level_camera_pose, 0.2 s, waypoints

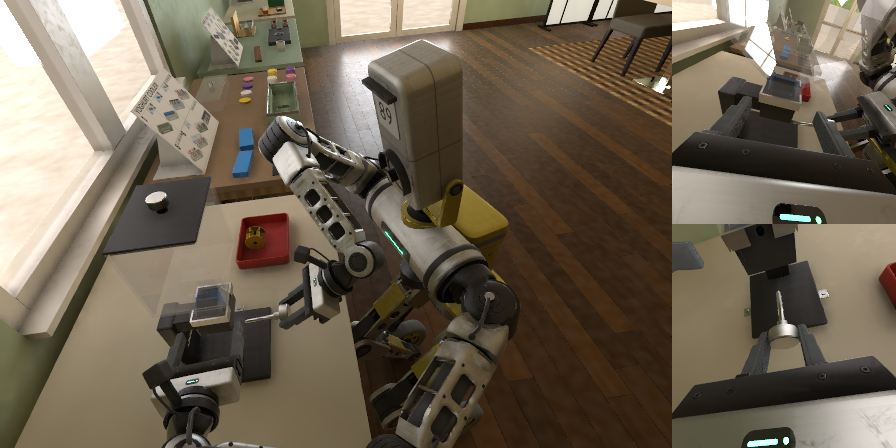R -141 600 391, -77 63 -10, -13 0 99, 38. L -251 523 301, -17 23 96, 98 -1 18, 86. Base. Camera 700, -4 68 73, 100 7 0
R465650348423563490487500599038 L437631325483523596598499518086 B500500500

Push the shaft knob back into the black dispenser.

R466635348416554489487500599028 L444629312470538587594500533086
